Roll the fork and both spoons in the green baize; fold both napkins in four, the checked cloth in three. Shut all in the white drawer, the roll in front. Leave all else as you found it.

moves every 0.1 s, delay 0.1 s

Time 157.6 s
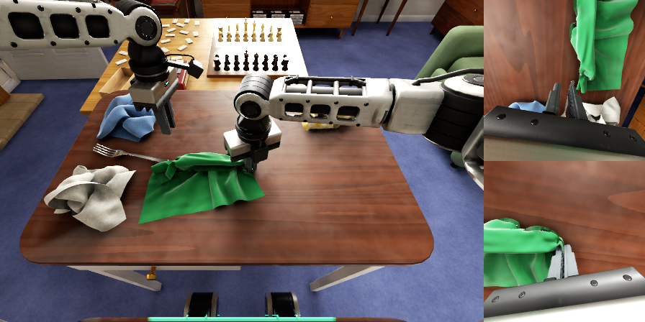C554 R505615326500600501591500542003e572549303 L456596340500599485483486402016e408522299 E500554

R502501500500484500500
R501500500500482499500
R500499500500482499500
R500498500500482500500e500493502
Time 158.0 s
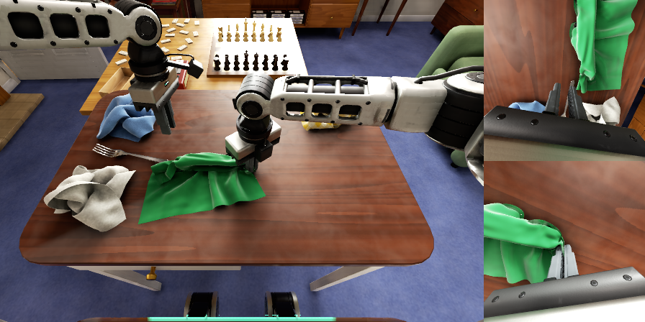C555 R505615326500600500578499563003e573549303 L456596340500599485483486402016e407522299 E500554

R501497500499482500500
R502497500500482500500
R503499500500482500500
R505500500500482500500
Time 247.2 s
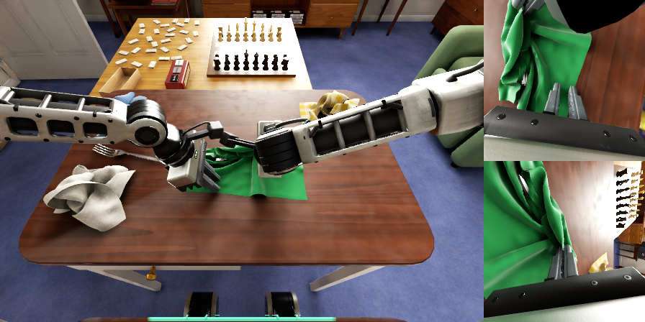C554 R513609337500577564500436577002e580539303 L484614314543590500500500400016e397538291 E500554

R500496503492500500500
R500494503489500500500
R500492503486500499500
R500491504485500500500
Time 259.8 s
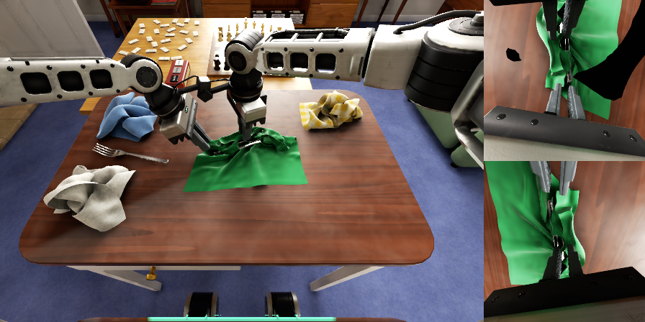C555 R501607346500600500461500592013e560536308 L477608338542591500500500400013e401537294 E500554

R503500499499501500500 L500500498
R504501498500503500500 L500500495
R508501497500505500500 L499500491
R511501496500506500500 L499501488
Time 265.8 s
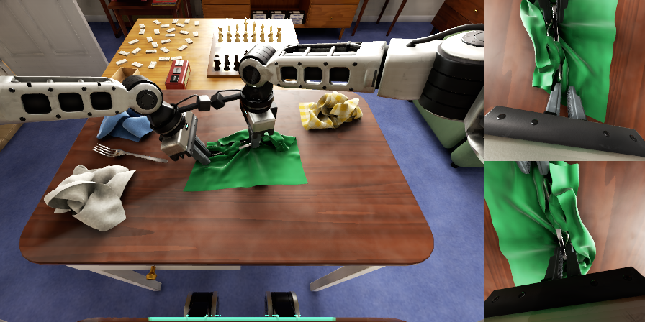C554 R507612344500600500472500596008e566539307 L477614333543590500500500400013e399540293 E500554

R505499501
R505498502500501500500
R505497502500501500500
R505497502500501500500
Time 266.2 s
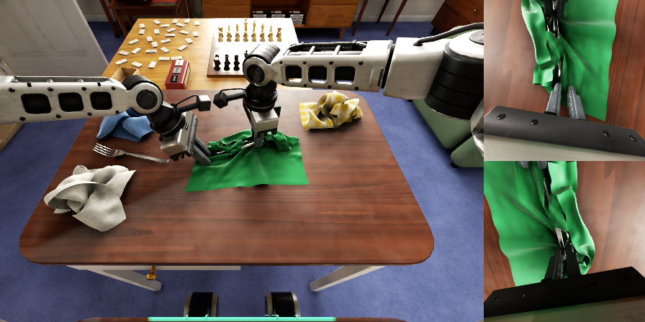C554 R509612344500600500473500596008e568538307 L477614332543590500500500400013e399540293 E500554

R505497502500501500500
R506497502500502500500
R506498502
R506498502
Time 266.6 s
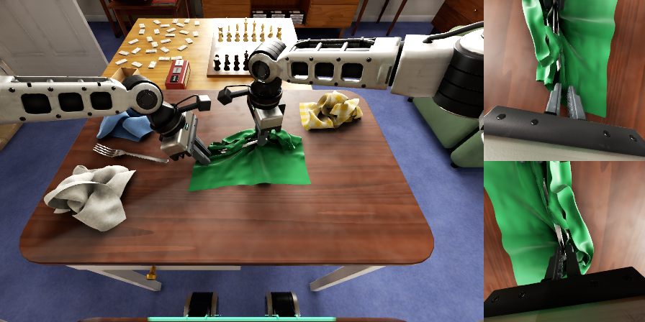C554 R512610345500600500476500597008e570537307 L477614333543590500500500400013e399540293 E500554

R506498502500501500500
R507499501
R507499502500501499500
R507499502500501499500
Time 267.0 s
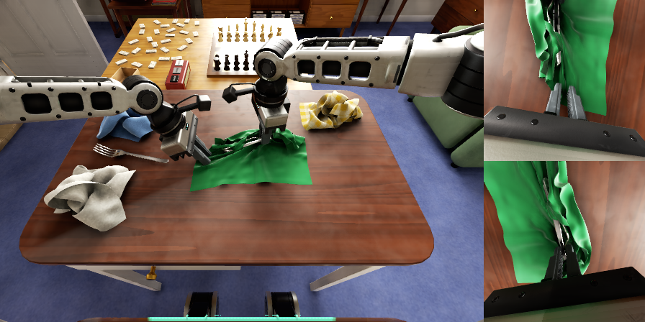C554 R514610345500600500477500597008e572537306 L477614333543590500500500400013e399540293 E500554

R507499502e503496500
R508499502500501500500e504494500
R507498502e505496499
R506499501500501499500
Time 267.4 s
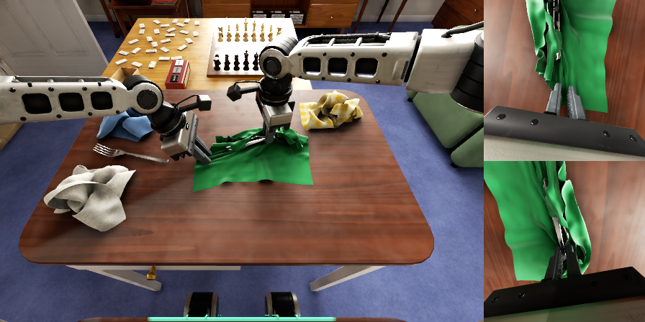C554 R516609345499600500478500597008e574536306 L478614333543590501500501400013e399540293 E500554

R505500501500501499500
hold
hold
hold
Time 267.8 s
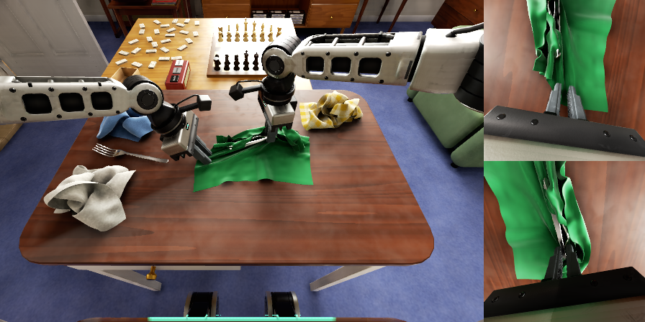C554 R517609345499600500478500598008e575535306 L478614333544590501500501400013e399540293 E500554

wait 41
R503500501
hold
R505499502500501499500
R506499502
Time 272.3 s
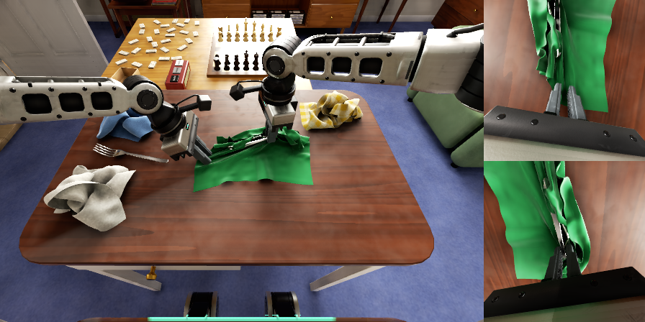C554 R517609345499600500478500598008e575535306 L478614333544590501500501400013e399540293 E500554

R507499502
R508499502500501499500
R508499502500502499500
R509499502
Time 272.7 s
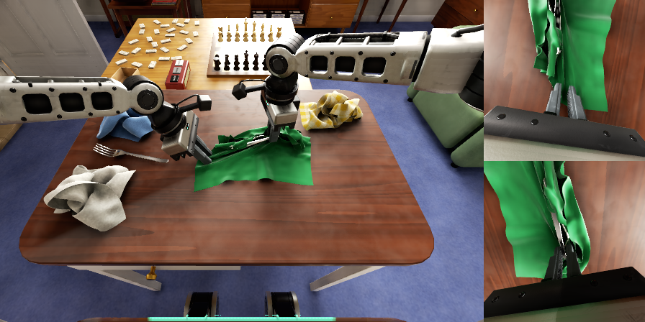C554 R519608345499600500479500598008e577535305 L478614333544590501500501400013e399540293 E500554

R509499502
R509499502500501499500
R510498502
R510498502
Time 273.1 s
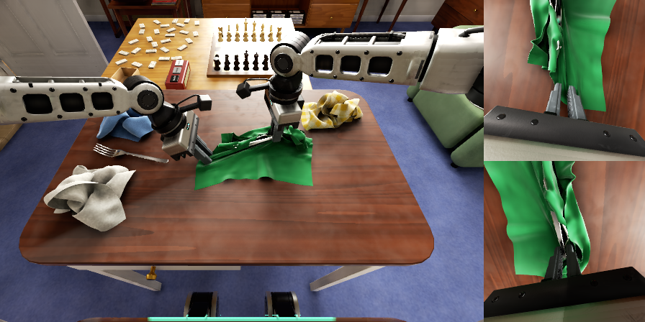C554 R521608345499600500480500598008e578535305 L478614333544590501500501400013e399540293 E500554

R509499503501502499500
R508499503
R506499502
R505499502
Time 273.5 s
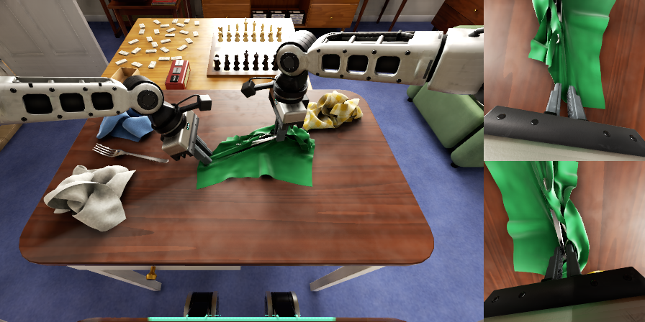C554 R523608345499600500482500598008e580535304 L478614333544590501500501400013e399540293 E500554

hold
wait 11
R503500501
hold
hold
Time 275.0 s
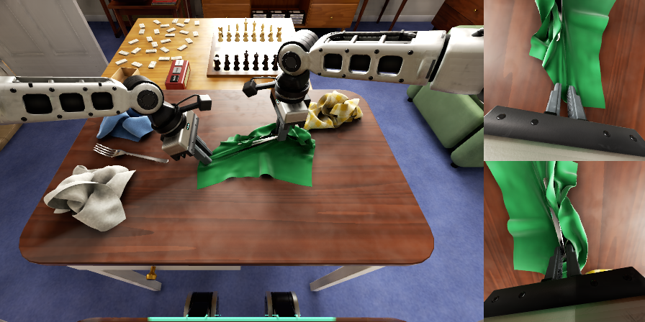C554 R524608345499600500482500598008e581535304 L478614333544590501500501400013e399540293 E500554

R503500502
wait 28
R501500501
R499500501
R496499501
R493499501500500499500
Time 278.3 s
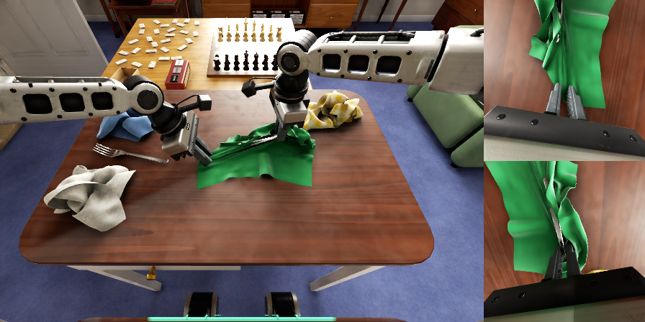C554 R523607345499600500482500598008e580535304 L478614333544590501500501400013e399540293 E500554

R491499501500499499500
R491499501
R492499500
R494500500
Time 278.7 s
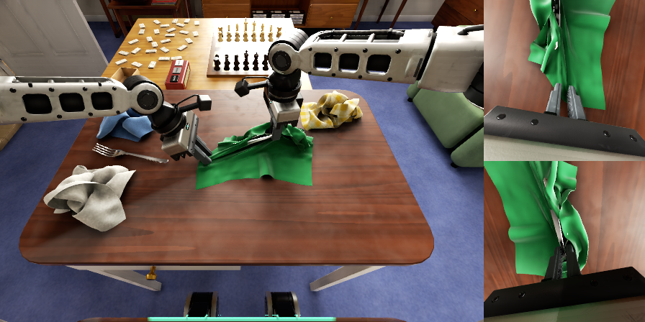C554 R519607345500600500481500598008e577535305 L478614333544590501500501400013e399540293 E500554

hold
hold
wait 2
L496504498499500501527
L496499498e500494501
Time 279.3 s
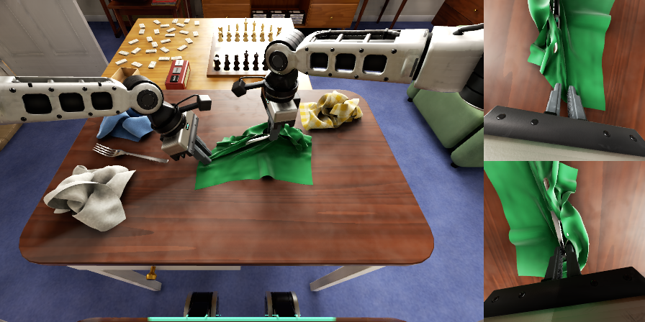C554 R518607345500600500481500598008e576535305 L478614333544590501500501400013e399540293 E500554

L497489498
L498478499
L494474500
L491475501
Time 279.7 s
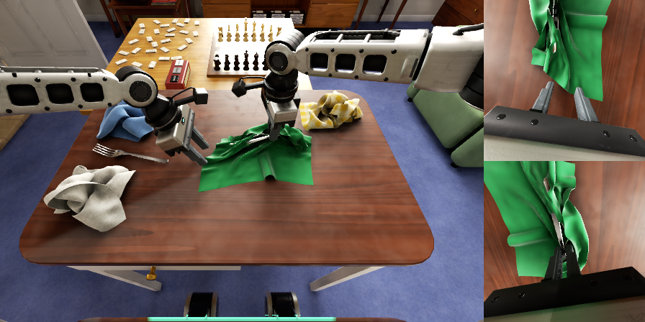C554 R519607345500600500481500598008e576535305 L476607332543590500500500400040e397535291 E500554

L484479502
L479482503
L475484503
L473487503
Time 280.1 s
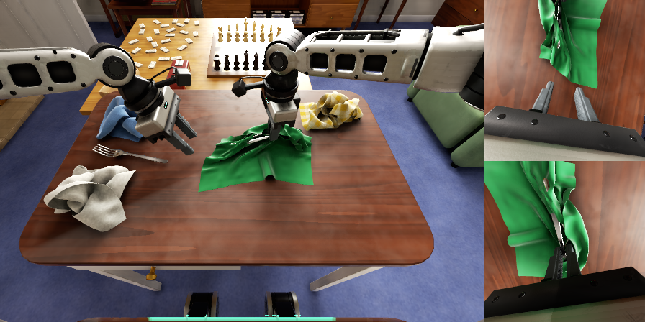C555 R519607345500600500481500598008e576535305 L467599333543590500500500400040e391532286 E500554

L474488503
L477489503
L483492502
L490495501e497494497
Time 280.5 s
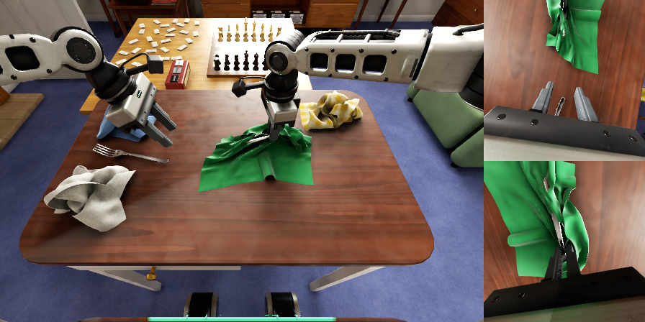C555 R519607345500600500481500598008e576535305 L457594334543590500500500400040e386531281 E500554

L496498501e499495499
hold
L500500500
hold
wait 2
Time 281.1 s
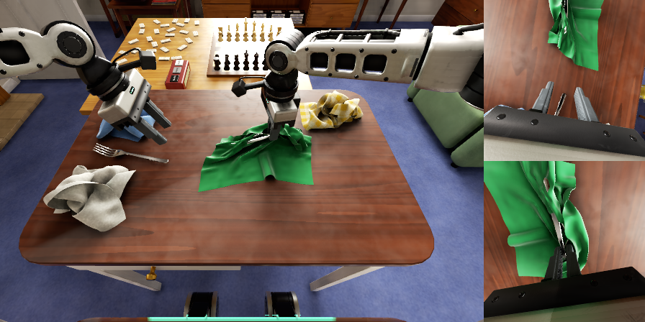C555 R518607345500600500481500598008e576535305 L456593334543590500500500400040e386529281 E500554

R500499499500498500500
R499498497500495500500
R499496495500491500500
R499495494500488500500
R499494493500486500500
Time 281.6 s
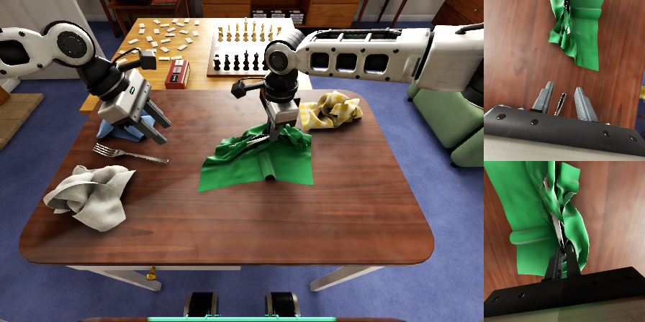C555 R518606344500600500471500596008e577534305 L456593334543590500500500400040e386529281 E500554

R498493491500485500500e504493499
R498493491500485500500e504492499
R498494491500484500500
R498495490499484500500
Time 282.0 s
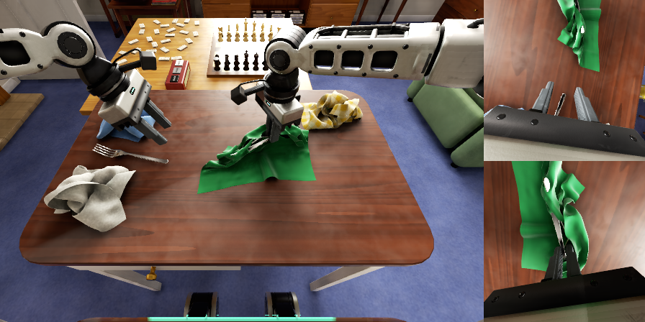C554 R517603340500600500451500587008e579532305 L456593334543590500500500400040e386529281 E500554

R498496490500485500500
R497498490500485500500
R496498490500484500500
R495498489500484500500
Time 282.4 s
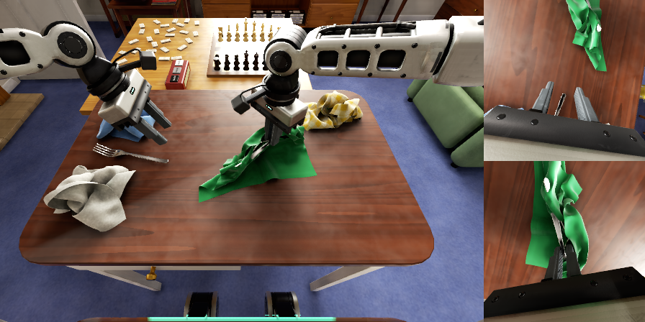C555 R517602336500600500434500575008e580531304 L456593334543590500500500400040e386529281 E500554

R496499489500484500500
R496499489500485500500
R496499489500485500500
R496499489500484500500
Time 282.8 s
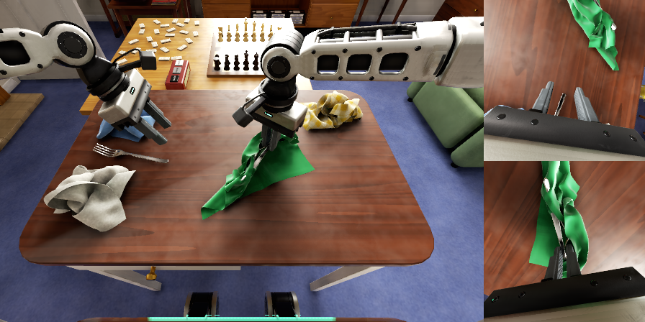C555 R515601331500600500416500555008e580531304 L456593334543590500500500400040e386529281 E500554

R496499489500484500500e498494501
R496499489499485500500e498494501
R496498489500484500500e500497500
R497498489500484500500
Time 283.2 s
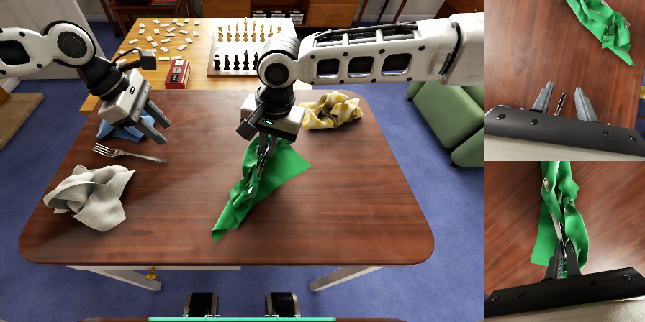C555 R513601326500600500406500533008e580529304 L456593334543590500500500400040e386529281 E500554

R496499489500485500500
R496500490500485500500
R496500491500484500500
R495499493500484500500
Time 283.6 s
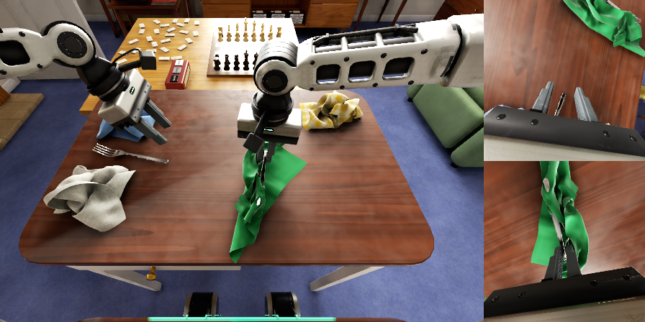C555 R511601322500600500401500513008e580529304 L456593334543590500500500400040e386529281 E500554

R495500494500484500500
R495500496500485500500
R495500496499485500500
R495500496500485500500
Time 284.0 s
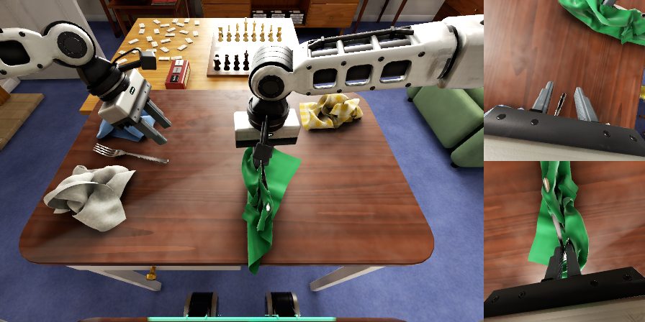C555 R509600319500600500401500486008e578530305 L456593334543590500500500400040e386529281 E500554

R495501496500485500500
R495501497500485500500
R495500497500487500500
R497500498500491500500
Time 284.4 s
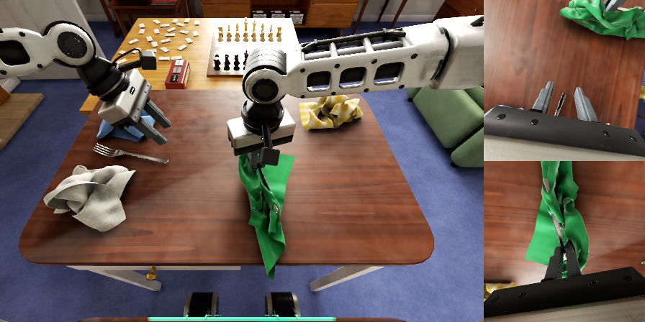C555 R507601318500600500406500467008e576530305 L456593334543590500500500400040e386529281 E500554

R498500498500494500500
hold
R499499500500499500500
hold
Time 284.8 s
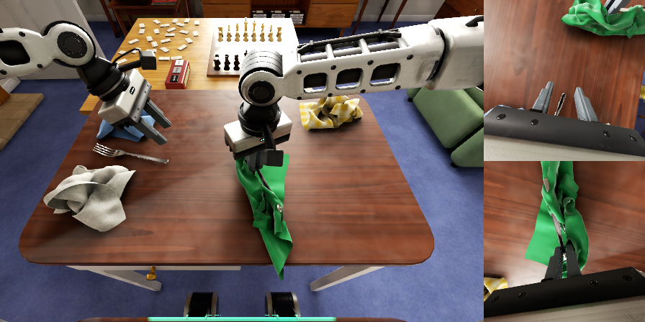C555 R506601317500600500410500457008e576530306 L456593334543590500500500400040e386529281 E500554

hold
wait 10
L502500501500502500524
L506501502500505500500
L512501505500510500500
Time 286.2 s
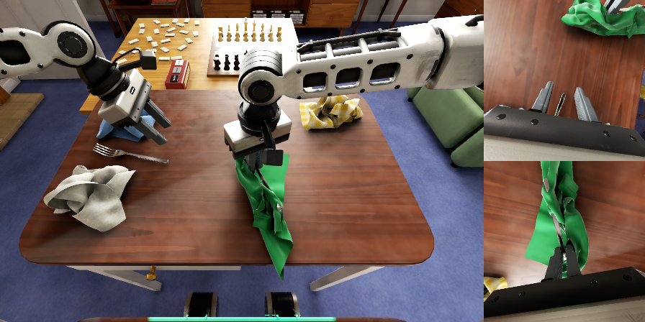C554 R506601317500600500410500457008e576530306 L456593334543590500499500400055e386529281 E500554

L515501507500513499500
L518501508499516499500
R500500500 L520501509499518499500
L521501509500518499500
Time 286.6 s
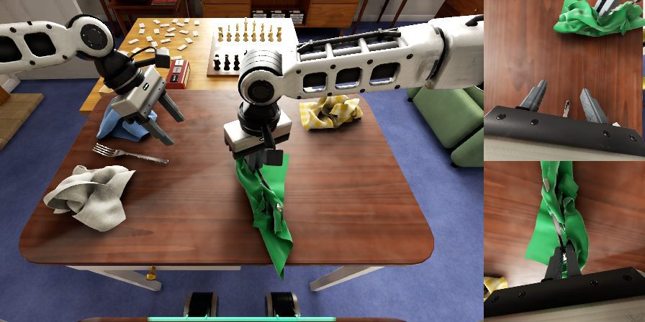C554 R506601317500600500410500457008e576530306 L464594338543590489477499403064e396532291 E500554

L521501509500518499500
L520502509500518499500
L520502508500518499500
L520502506501518499500e530502516
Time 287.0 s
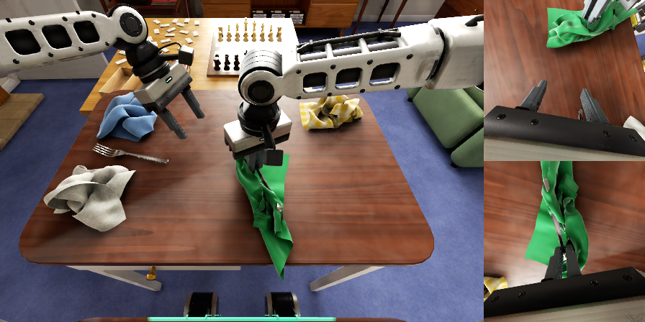C555 R506601317500600500410500457008e576530306 L472594341540589479454499411064e405534297 E500554

L519502505501518500500e531501514
L518503504501517501500e531501513
Re500497499 L518504503501517501500e530502510
L517504502501518501500e533502510
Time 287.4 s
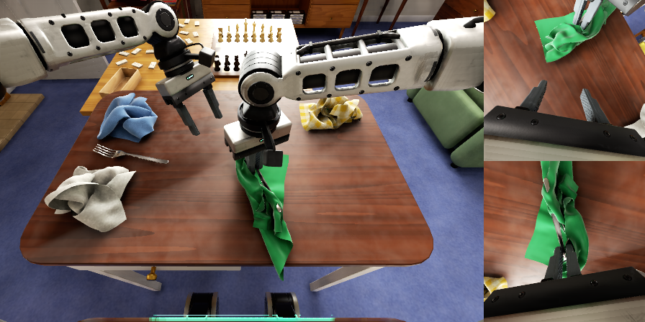C554 R506601317500600500410500457008e575530306 L480595343533589469432500427064e419535304 E500554

R500499500 L517503502501518501500
L516505502501517501500
L514504502501515500500
L511502501501511500500
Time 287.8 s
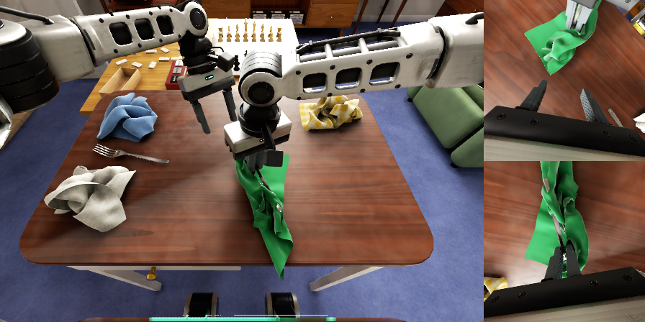C555 R506601317500600500410500457008e575529306 L488598344522590462414500450064e436536307 E500554

L507501501501506500500
L503501501501503500500
hold
hold
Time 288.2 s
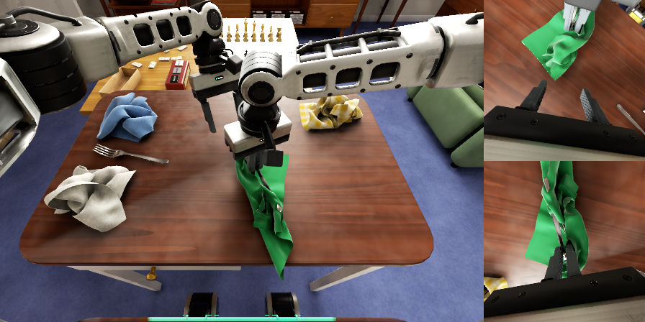C555 R506601317500600500410500457008e575529306 L491598345519590461409500458064e439537308 E500554

hold
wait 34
L502501500
L504503500501501501500
L508506500502502501500
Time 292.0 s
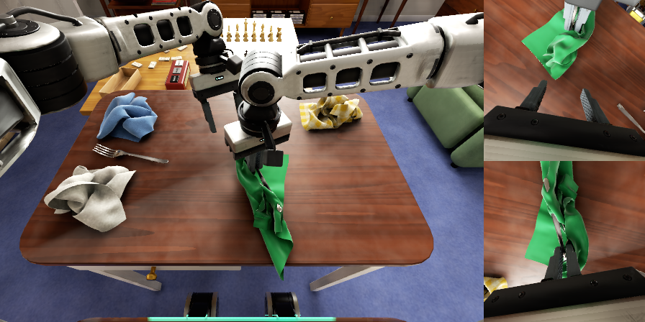C555 R506601317500600500410500457008e575529306 L491598345519590462410501457064e440537308 E500554

L511509500502502501500
L513511499502502501500
L513511499502503501500
L511511498502502501500
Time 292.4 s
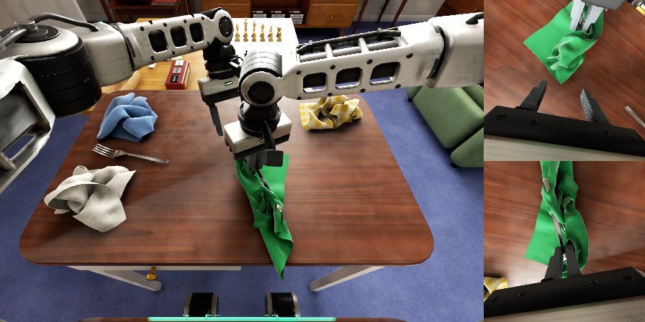C555 R506601317500600500410500457008e575529306 L495602345516592464408500460064e444538308 E500554

L507512497
L505512496
L504512496500501500500
L503511496
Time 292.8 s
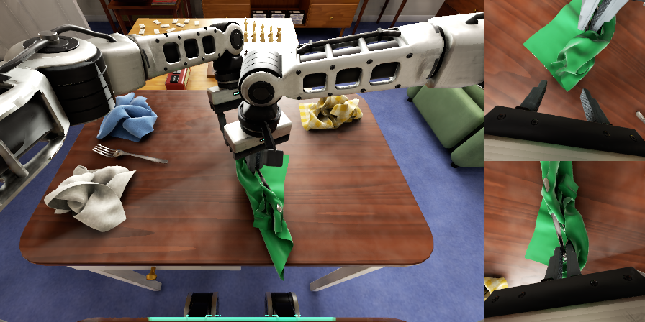C555 R506601317500600500410500457008e575529306 L499607343515592465408500462064e448542307 E500554

L502510496
L502507497
L501504498
L501502500
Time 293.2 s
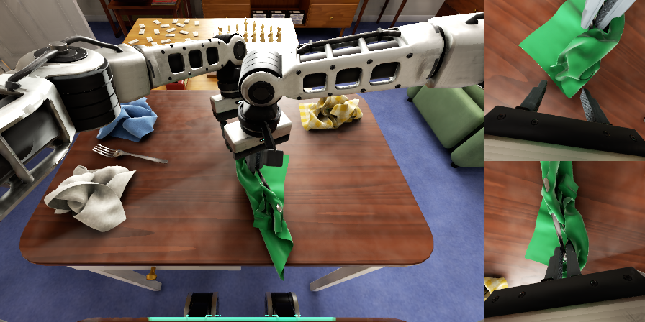C555 R506601317500600500410500457008e575529306 L500611342514592465407500463064e448543307 E500554

hold
hold
hold
L500500499500500500491
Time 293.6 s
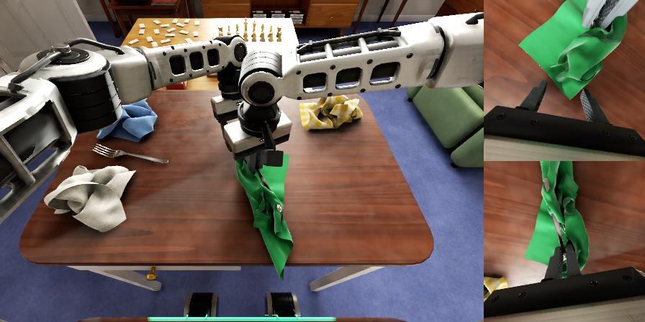C555 R506601317500600500410500457008e575529306 L500612342514592465407500463064e449543307 E500554

hold
L500500500500500500491
hold
L500499500500500500491
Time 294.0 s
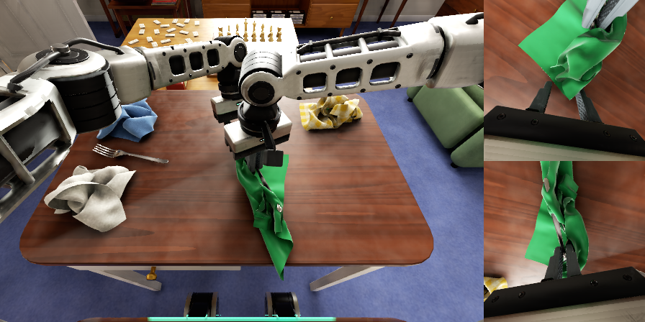C555 R506601317500600500410500457008e575529306 L500612342514592465407500463046e448543307 E500554

hold
L500500500500500500491
hold
L500500500500500500491
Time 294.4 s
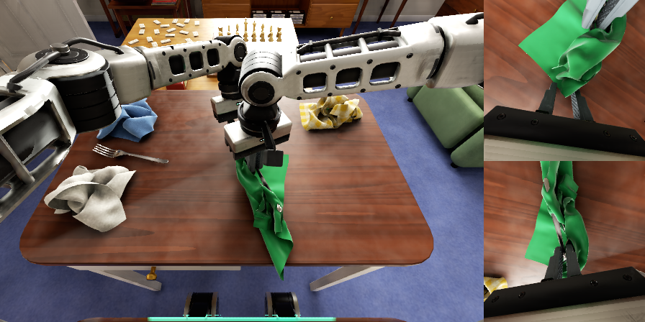C555 R506601317500600500410500457008e575529306 L500612342514592465407500463028e448543307 E500554

hold
L500500500500500500491
hold
L500500500500500500496
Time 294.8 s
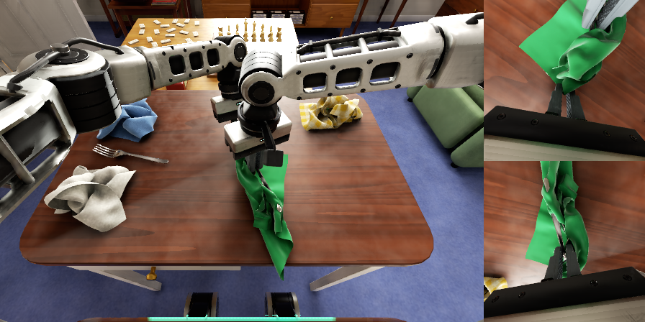C555 R506601317500600500410500457008e575529306 L500611342514592465407500463010e448543307 E500554

hold
L500500500500500500497
hold
hold
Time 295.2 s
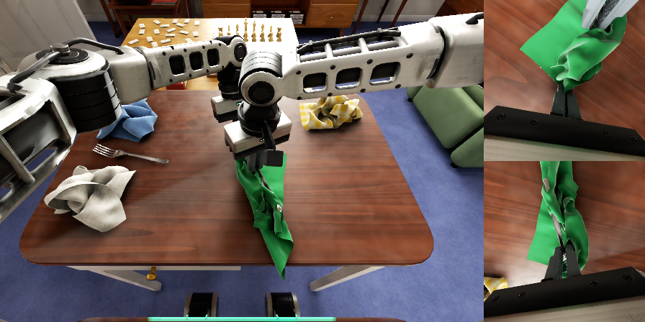C555 R506601317500600500410500457008e575529306 L500611342514592465407500463002e448543307 E500554

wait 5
L500499501
L499498501
L498497501501500500500
L497496502
L496494503e496493501
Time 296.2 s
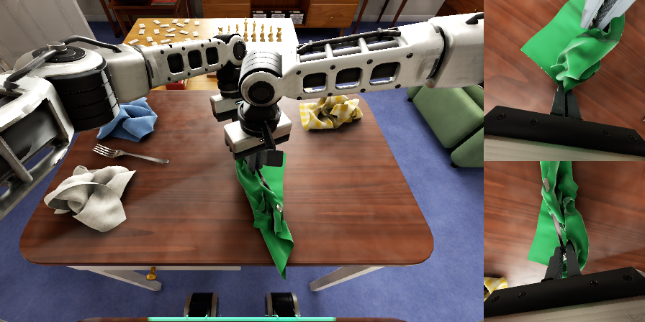C555 R506601317500600500410500457008e575529306 L499610342514593466407500463002e447543307 E500554

L495494502501500500500
L495494502
L496494503501500501500
L496494503
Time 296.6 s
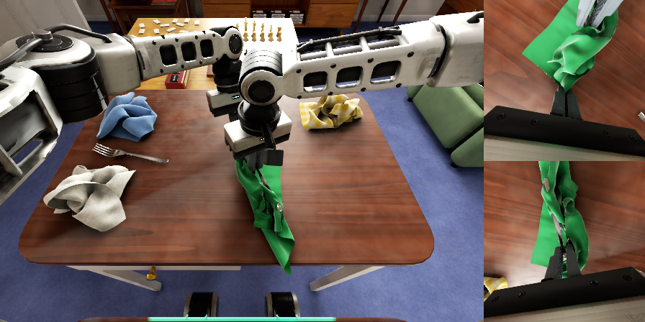C555 R506601317500600500410500457008e575529306 L498607343514593467407501463002e445540307 E500554

L496494502
L496494502501500500500
L495494503
L495495504
